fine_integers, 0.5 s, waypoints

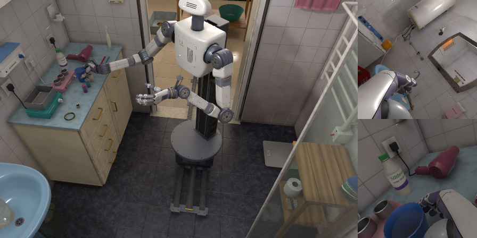R 591 -628 904, 78 -39 -49, -45 -89 0, 87, tips 15 -4 124, 21 98 125, 4 99 125, -12 99 122, -28 98 106. L 509 77 1151, 55 -83 12, -83 -56 -8, 96, tips 15 12 123, 21 -106 124, 4 -106 125, -13 -107 122, -28 -104 102. Base. Camera 1030 1003 2054, -43 -52 -73, -76 65 -1
59147,-62781,90445,24559,-5880,14446,8734,1519,-384,12437,2098,9849,12547,405,9852,12525,-1242,9871,12167,-2786,9775,10580,50946,7717,115086,14940,-8824,17587,9600,1501,1196,12309,2112,-10564,12425,397,-10617,12530,-1257,-10692,12153,-2815,-10436,10223,0,0,0

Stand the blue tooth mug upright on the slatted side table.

59804,-63168,90046,24500,-5814,14427,8189,1509,9,12431,2098,9366,12547,405,9338,12525,-1242,9371,12167,-2786,9274,10780,50911,7769,115104,14922,-8827,17588,9600,1501,1195,12310,2112,-10563,12425,397,-10616,12531,-1257,-10692,12153,-2815,-10436,10223,33,29,-1
